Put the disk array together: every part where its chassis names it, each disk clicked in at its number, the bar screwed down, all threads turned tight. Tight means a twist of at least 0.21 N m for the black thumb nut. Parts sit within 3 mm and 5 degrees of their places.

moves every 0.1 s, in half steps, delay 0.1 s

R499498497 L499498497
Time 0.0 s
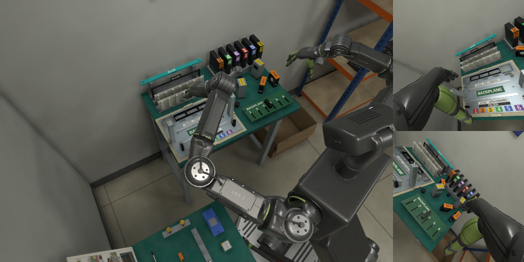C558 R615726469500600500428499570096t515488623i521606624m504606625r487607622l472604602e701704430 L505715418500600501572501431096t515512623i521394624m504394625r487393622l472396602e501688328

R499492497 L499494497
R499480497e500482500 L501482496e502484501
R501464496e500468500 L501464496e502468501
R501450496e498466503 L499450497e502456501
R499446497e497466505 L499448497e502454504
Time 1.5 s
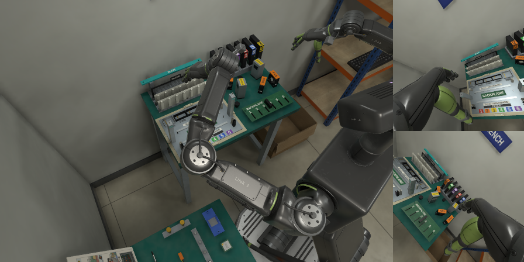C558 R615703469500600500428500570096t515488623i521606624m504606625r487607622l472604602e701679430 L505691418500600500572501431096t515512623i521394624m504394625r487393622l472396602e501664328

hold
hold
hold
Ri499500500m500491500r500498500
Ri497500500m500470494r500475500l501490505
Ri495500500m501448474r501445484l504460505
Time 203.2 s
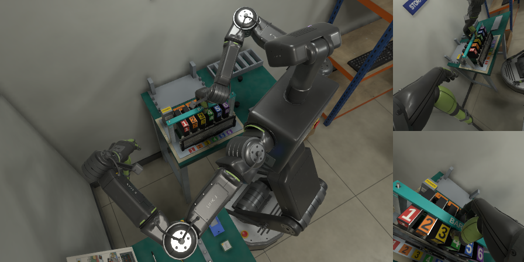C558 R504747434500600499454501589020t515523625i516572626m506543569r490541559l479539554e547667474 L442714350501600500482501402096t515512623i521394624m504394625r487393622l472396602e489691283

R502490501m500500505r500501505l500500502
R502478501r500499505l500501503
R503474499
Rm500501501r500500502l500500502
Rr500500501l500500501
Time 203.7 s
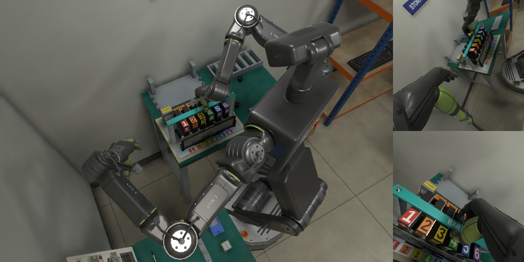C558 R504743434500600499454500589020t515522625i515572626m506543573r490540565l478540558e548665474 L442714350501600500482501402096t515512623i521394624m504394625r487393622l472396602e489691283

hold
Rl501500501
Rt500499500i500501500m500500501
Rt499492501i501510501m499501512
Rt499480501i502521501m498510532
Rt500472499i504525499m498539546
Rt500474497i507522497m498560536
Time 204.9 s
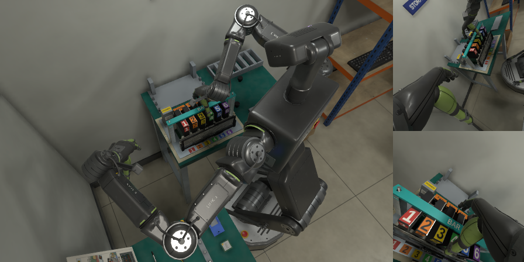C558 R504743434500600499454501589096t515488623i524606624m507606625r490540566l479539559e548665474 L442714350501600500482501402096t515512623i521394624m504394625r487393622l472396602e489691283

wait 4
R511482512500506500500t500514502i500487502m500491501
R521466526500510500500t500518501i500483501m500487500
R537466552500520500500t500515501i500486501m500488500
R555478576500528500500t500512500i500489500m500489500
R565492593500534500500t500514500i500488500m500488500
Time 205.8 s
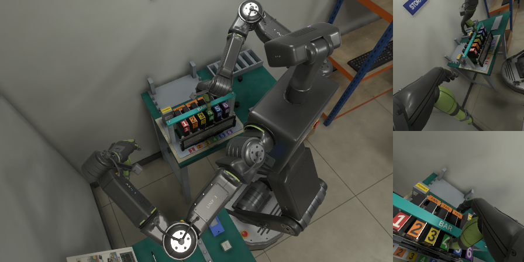C558 R508738439500600499461501592073t515504624i524590625m507594625r490540566l479539559e552662478 L442714350501600501482501402096t515512623i521394624m504394625r487393622l472396602e489691283

R573502600500538500500i500488500m500488500
R573512600500540500500t500504500i500495500m500488500
R571520599501538498500t500502500i500496500m500495500e571508548
R571526599501538498500t500498500i500499500m499500500
R570528596503538499500t501504499i500496499m500499499r500500499
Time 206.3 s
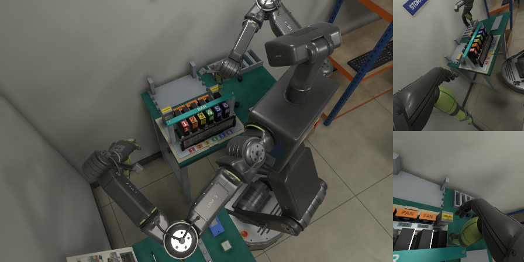C558 R528741468500600499498501600046t515516624i524576625m507577625r490540566l479539559e576663497 L442714350501600501482501402096t515512623i521394624m504394625r487393622l472396602e489691282

R569536595503538499500t500502500i500499500m500497500r499500500
R569540595501536498500t500505500i500497500m500496500r500500499
R568546592500536500500t500499500i500501500m500501500r500500501
R566554588500534500500t500499500i500501500m500499500e569530520
R561564585502532501500t500499500m500500501
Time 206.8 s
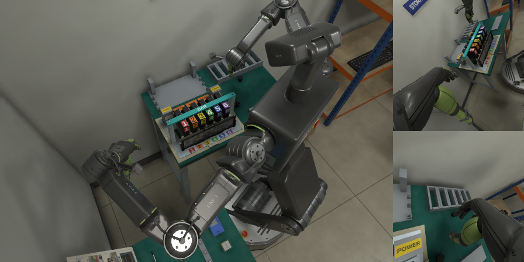C558 R544750491500600499528501596040t515520624i524574625m506575625r490540566l479539559e594669504 L442714350501600501482501402096t515512623i521394624m504394625r487393622l472396602e489691282

R555570579502530501500m500499500e551554513
R547578563501526498500e538564511
R537582549500520500500e527570506
R523570527502512501500e511554502 Le499502502
R512550511
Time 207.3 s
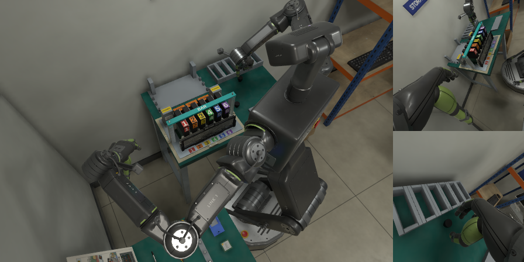C558 R558773511500600499553501585041t515518624i524575625m506575625r490540567l479539559e607686507 L442714350501600500482501402096t515512623i521394624m504394625r487393622l472396602e489691283

R503524502
R503508499500500500500
hold
hold
R499510502
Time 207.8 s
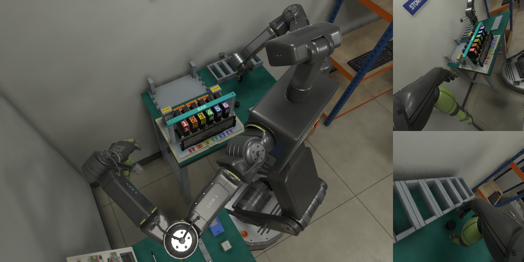C558 R559778511500600500553500584041t515518624i524575625m506575625r490540567l479539559e606688507 L442714350501600501482501402096t515512623i521394624m504394625r487393622l472396602e489691283

R496524502t500505500i500495500m500495500
R499530502
R503524499i500495500m500495500
R504514498t500504500i500495500m500495500
Ri500495500m500495500
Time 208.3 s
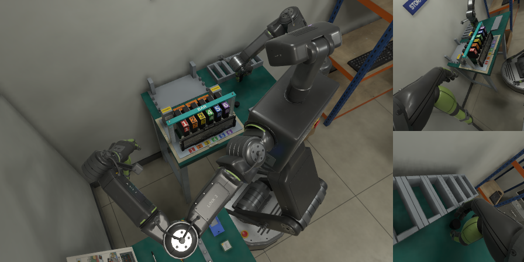C558 R558784511500600500553500585031t515523624i524570625m506570625r490540567l479539559e603691507 L442714350501600500482501402096t515512623i521394624m504394625r487393622l472396602e489691283

Rt500504500i500495500m500495500
Rt500504500i500495500m500495500
Rt500504500i500495500m500495500
Rt499500500i500499500m500499500
Rt501509498i499497499m500496498r500500498l500500499
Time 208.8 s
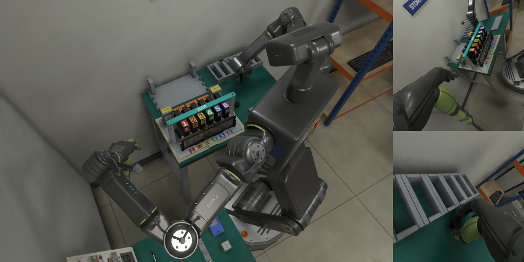C558 R558784511500600500553500585022t515526625i524563626m506563626r490540567l479539559e603691507 L442714350501600500482501402096t515512623i521394624m504394625r487393622l472396602e489691283

Rt502519494i498493497m500493496r500500497l500500497
R502496501t503525491i498489496m499489495r500500497
R501478498t502523492r500500497l501500497
R498454492i498487496m499488495r500500497
R493432471500502500500t502522493r500500497l501501498
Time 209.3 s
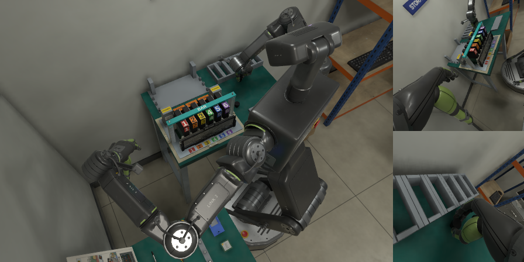C558 R558781511500600500553500585019t515529624i524563625m505563625r490540562l479540556e604689507 L442714350501600500482501402096t515512623i521394624m504394625r487393622l472396602e489691283

R488418451500506500500r500500497l500500498
R481412432500508500500
R478414422500508500500i498488496r500501497l500500498
R475420416498508499500e443458491
R473424412498508499500e421438481
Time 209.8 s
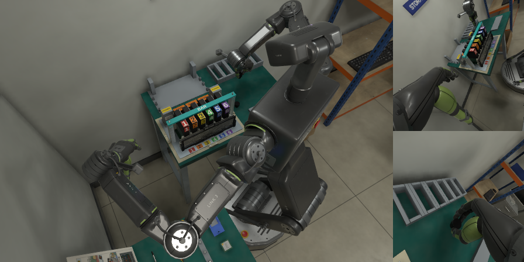C558 R553759495499600500558500581019t515529624i524563625m505563625r490540558l479540553e597680506 L442714350501600500482501402096t515512623i521394624m504394625r487393622l472396602e489691283

R473426407501510498500m501489496r500501498l500501499e410422468
R473428404501510498500e410416458
R474436403498510499500e413414443
R472438402497510501500m499489495r499502499l500501499e419424438
R473450407498510499500e427448441
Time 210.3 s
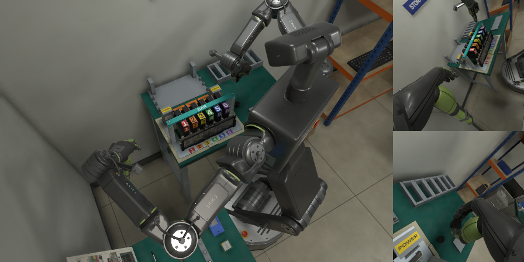C558 R545741470500600501565500576019t515529624i524563625m507563625r490542556l478541552e574659494 L442714350501600500482501402096t515512623i521394624m504394625r487393622l472396602e489691283

R477462417498510499500e435454439
R482484437e448470448
R490502457499504502500e464492468
R497506479e480504487
Re492502494
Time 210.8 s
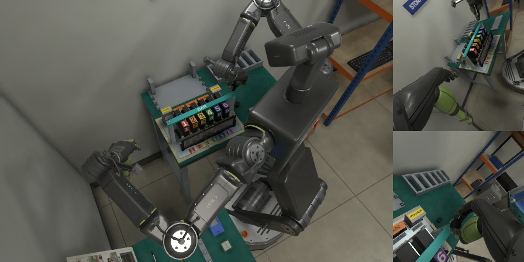C558 R540736453500600501569500572019t515529624i524563625m506563625r490543556l478542551e563653484 L442714350501600500482501402096t515512623i521394624m504394625r487393622l472396602e489691283

R502500501
hold
hold
hold
R503506499
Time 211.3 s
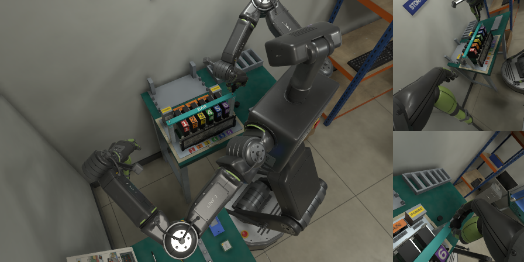C558 R540736453500600500570500572019t515529624i524563625m506563625r490543556l478542551e563653484 L442714350501600500482501402096t515512623i521394624m504394625r487393622l472396602e489691283

R504516498
R503520499
R504518501
R503510499
R503502499
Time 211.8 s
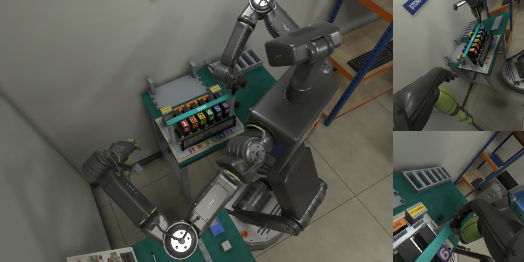C558 R540740453500600500570500572019t515529624i524563625m506563625r490543556l478542551e561656484 L442714350501600500482501402096t515512623i521394624m504394625r487393622l472396602e489691283

hold
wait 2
Li501500500r500508501l500501501
Li502500500m501500500r500538496l502520507
Li502500500m502500500r502563471l505552498
Lr502552451l507562471
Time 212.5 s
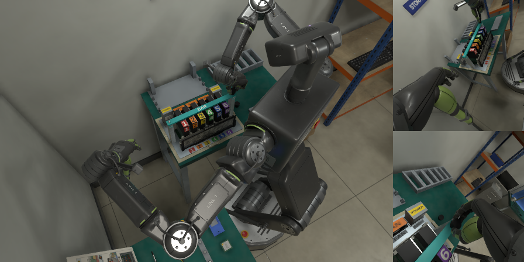C558 R540740453500600500570500572019t515529624i524563625m506563625r490543556l478542551e561656484 L442714350501600500482501402096t515512623i523395624m505394625r487435615l474421609e489691283

Lr502525452l505540452
Lr501504474l502512464
Ll500499483
hold
R503500499498526499500 Lr500500498
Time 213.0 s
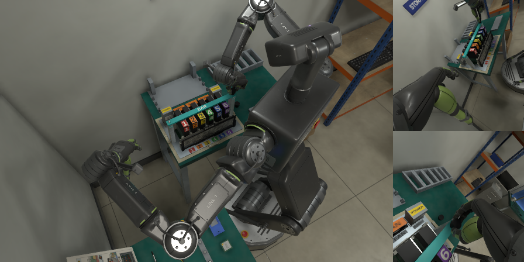C558 R540740453500600500570500572019t515529624i524563625m506563625r490543556l478542551e561656484 L442714350501600500482501402096t515512623i523394624m506394625r490460568l478461562e489691283

R503500499500570500500 Ll500500499
R503500499500602500500 Lr500500499
R503500499500612500500e526512525
R503500499499588502500t501512497i499494498m500495498
R503500499499544502500t501500500i500501500m500499500
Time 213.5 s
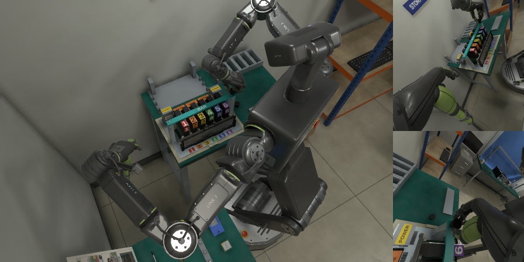C558 R540740453500600500600500502019t514529624i524563625m506563625r490543556l478542551e566659489 L442714350501600500482501402096t515512623i523394624m506394625r490460566l478461560e489691283

R503500499500514500500t500498500i500502500m500502500
Rt500496500i500504500m500504500
Rt500492500i500509500m500509500r500499502l500499501
Rt501493500i500510500m500509500r501496503l501497503
R504498501t501496500i500506500m500506500r500499505l500499504
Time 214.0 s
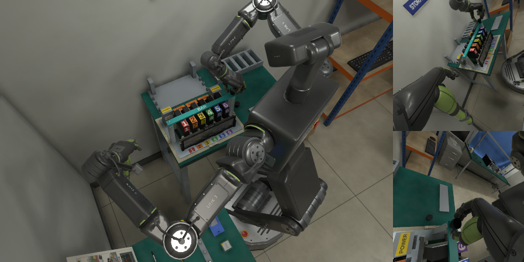C558 R540740452500600500600500496033t514522624i524570625m506570625r490542557l478541551e566659489 L442714350501600501482501402096t515512623i523394624m506394625r490460566l478461560e489691283

Ri500501500r500499504l501499503
R504484501r500501505l500501504 L513496509500504500500t500489501i500515501m500512500
R503462502l501499504 L530496527500510500500
R509444511500510500500t500501500r500500503l501499504 L550494551500518500500t500486501i501512500m500512500
R519438525500526500500r500500502 L570494571500524500500t500488500i501511500m500512500
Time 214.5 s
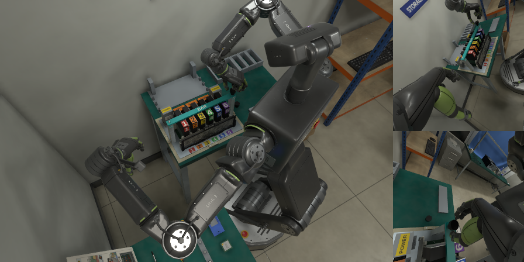C558 R540735453500600500600500495039t515520624i524573625m506574625r490541564l479539558e568657489 L446714354501600500477501403080t515502624i523409625m506405625r490460566l478461560e488690283

R527444538500542500500 L584492586500530500500t500488500i500512500m500512500
R534454547500550500500r500499501 L591494590500532500500t500489500i500512500m500512500
R537464549500556500500 L591496593502534501500t500489500i500505500m500510500
R537472549500558500500e582492524 L591498593502534501500t500497500i500504500m500505500
R537478549500556500500 L591500593501532498500t500497500i500502500m500504500
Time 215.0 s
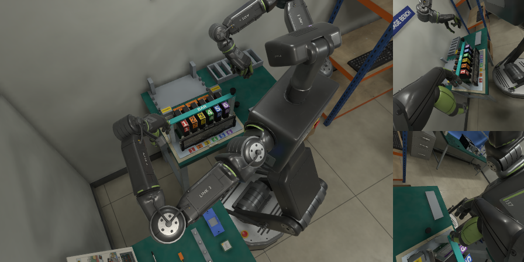C558 R548723464500600500589500454038t515520624i524573625m506574625r490540566l479539560e586653496 L468713378500600500450500413047t515484625i524423626m506422625r490460566l478461560e481682289

R537480549501556498500 L591502593501532498500e454436575
R537484549501556498500 L591504593503534499500t501488498i499506499m500507498r500500498l501500498e456434591
R537484549502556501500 L590502595502534501500t500496499i500503499m500503499r500499500l501500499e457436606
R537486549502556501500e586532512 L590506595500532500500t500501500i500499500m501499500r500500501e461446621
R537488549500556500500e585540509 L590508595501532498500r500500501l500500501e469456631
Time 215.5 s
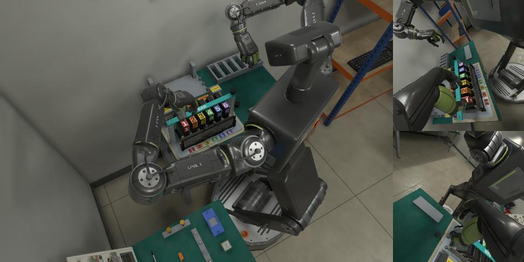C558 R557718477499600500554500416038t515520624i524573625m506574625r490540566l479539560e609654501 L491714403500600499426499433035t516478623i523428625m506428624r490460565l479461559e469665311

R537490549500556500500e582544504 L589510594503534499500
R535490548503556499500e580542499 L589512594503534499500
R536492546501556498500 L587516593503532499500
R535490548500558500500 L586518594503532499500
R535492548502556501500e568542485 L584522593503532499500
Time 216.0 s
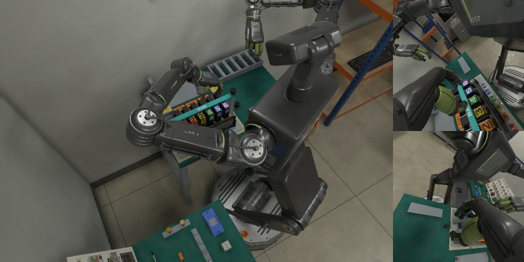C558 R567716492500600500498500400038t515520624i524573625m506574625r490540566l479539560e635667501 L518719431500600499408500461042t515482624i524425625m507425625r490460566l479461560e465657357

R535492545503556499500e562544484 L585526592503532499500
R535492545501556498500 L585534589502532501500
R535492545500556500500 L581542587502532501500
R533494544502556501500 L578552584503530499500
R532494546503558499500 L574564577503528499500e569574609
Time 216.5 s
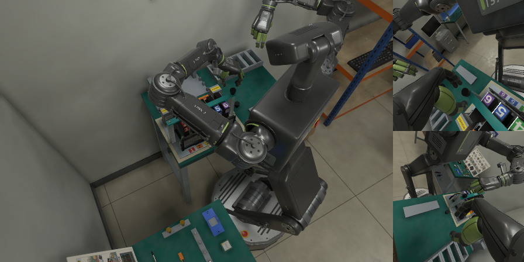C558 R577715505499600500448499414038t515520624i524573625m506574625r490540566l479539560e651679495 L540730456500600499401500490042t515482624i524425625m507425625r490460566l479461560e479666393

R535494545501556498500 L559578562503524499500e560598586
R535496545500556500500 L543588544503516499500e544614556
R531496543502556501500 L523588523503510499500e530610530
R528496541503552499500 L510578507e518592510
R526496532501544498500 L501570498e513586499
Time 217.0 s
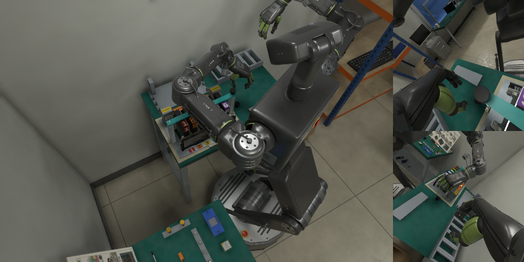C558 R585715517499600500415499447038t515520624i524573625m506574625r490540566l479539560e659687490 L551750467500600500400500503042t515482624i524425625m507425625r490460566l479461560e489688406

R519496525501532498500 L499566497e513578495
R512498515500520500500 L499570497502500501500e518570495
R506498506 L501568498e521564495
L501562498e521556495
R501498496503500499500 L499554497e519542496
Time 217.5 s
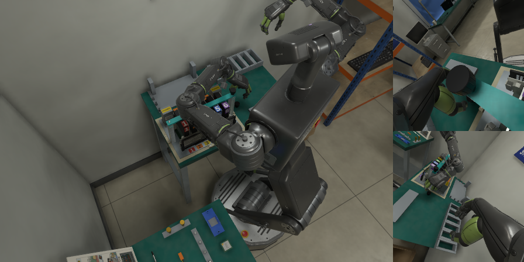C558 R588715523500600500406499467038t515520624i524573625m506574625r490540566l479539560e662691487 L551771467500600500400500503042t515482624i524425625m507425625r490460566l479461560e493711405

L499538497
L501516496
hold
L499498497
hold
hold
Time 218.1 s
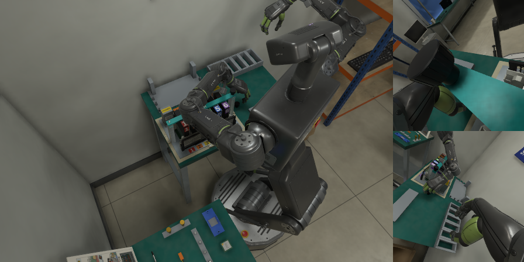C558 R588715522500600501406500467038t515520624i524573625m506574625r490540566l479539560e662691487 L550776467500600500400500503042t515482624i524425625m507425625r490460566l479461560e495715404

hold
R497496493 L499496497
hold
R499496494
L501498496
hold
L499496497
L499482497
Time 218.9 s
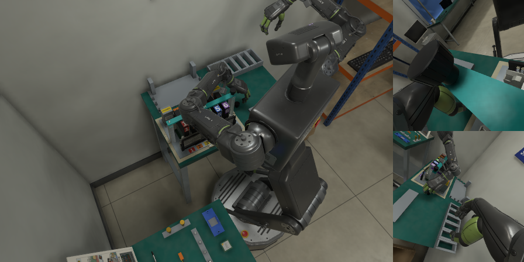C558 R588714522500600501406500467038t515520624i524573625m506574625r490540566l479539560e662691487 L550776467500600500400500503042t515482624i524425625m507425625r490460566l479461560e494714404

L499466497
L501458496
L499460497
L499472497
hold
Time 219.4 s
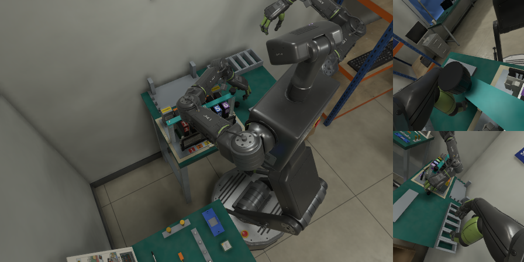C558 R588714522500600501406500467038t515520624i524573625m506574625r490540566l479539560e662691487 L550768467500600500400500504042t515482624i524425625m507425625r490460566l479461560e492710404

hold
hold
B499498497
B498492484
B495484466
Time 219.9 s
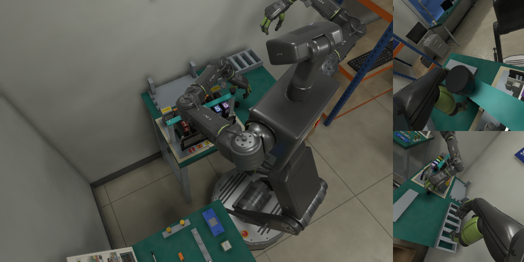C558 R591714522500600501405500468038t515520624i524573625m506574625r490540566l479539560e665691487 L552767467500600500400500505042t515482624i524425625m507425625r490460566l479461560e494710406

B492476451
B490473447
B491476452
B494484467
L488496492 B498493486
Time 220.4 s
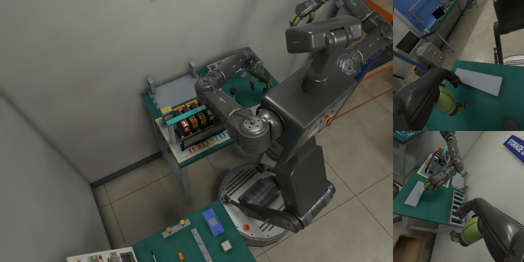C558 R629715525499600500401499485038t515520624i524573625m506574625r490540566l479539560e693692477 L581767478499600500402499522042t515482624i524425625m507425625r490460566l479461560e511710427

hold
hold
hold
hold
hold
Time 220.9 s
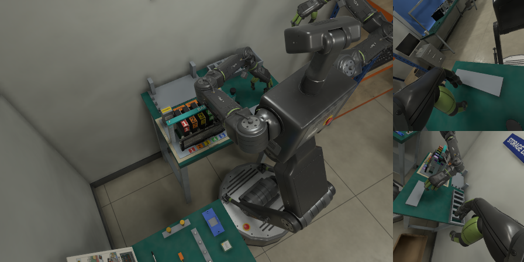C558 R626714525500600501401500485038t515520624i524573625m506574625r490540566l479539560e693691477 L579767477500600500402500522042t515482624i524425625m507425625r490460566l479461560e511710427

hold
hold
hold
hold
L492502490500510500500
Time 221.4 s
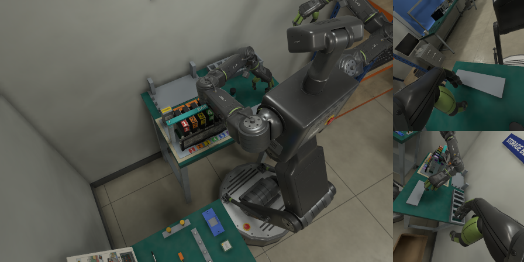C558 R627714525500600501401500485038t515520624i524573625m506574625r490540566l479539560e693691477 L579767477500600500402500522042t515482624i524425625m507425625r490460566l479461560e511710427

L484506484500520500500
L474510475500530500500
L462514470500540500500
L454518464500546500500
L454518461500550500500
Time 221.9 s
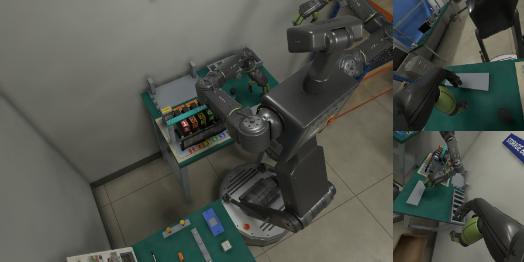C558 R627714525500600501401500485038t515520624i524573625m506574625r490540566l479539560e693691477 L571771471500600500413500550042t515482624i524425625m507425625r490460566l479461560e510711426

L454518461502552501500
L454518461502550501500
L456516465500546500500e499514494
L461516469499542502500e503520492
L472512474499534502500
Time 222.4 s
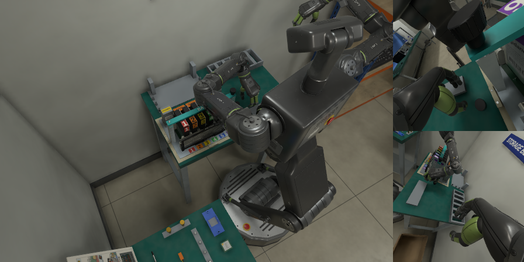C558 R627714525500600501401500485038t515520624i524573625m506574625r490540566l479539560e693691477 L561776463500600501440499580042t515482624i524425625m507425625r490460566l479461560e508712424

L479506481500524500500
L488504489
L496500495
hold
hold
L495490504
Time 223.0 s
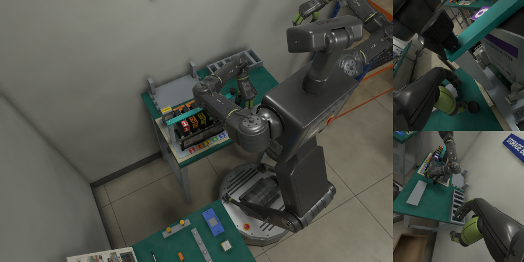C558 R627714525500600501401500485038t515520624i524573625m506574625r490540566l479539560e693691477 L557777460500600501452499588042t515482624i524425625m507425625r490460566l479461560e507714423

L488484511502500501500
L480490523
L475500529
L477508528
L482508519
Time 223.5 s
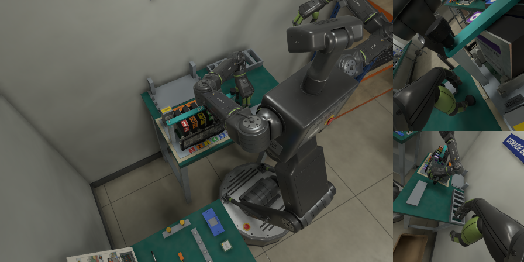C558 R627714525500600501401500485038t515520624i524573625m506574625r490540566l479539560e693691477 L553776465499600501452499588042t515482624i524425625m507425625r490460566l479461560e509712425

L489506509
hold
hold
hold
L501510496501502498500
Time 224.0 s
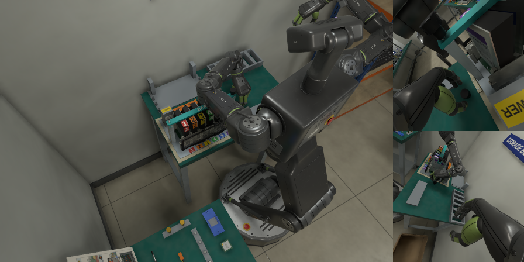C558 R627714525500600501401500485038t515520624i524573625m506574625r490540566l479539560e693691477 L550778468499600501452499588042t515482624i524425625m507425625r490460566l479461560e511712426

L499522494t500494500i500505500m500504500
L501528496
L499526497i500505500m500504500
Lt500496500i500505500m500504500
L499502497t500497500i500505500m500504500
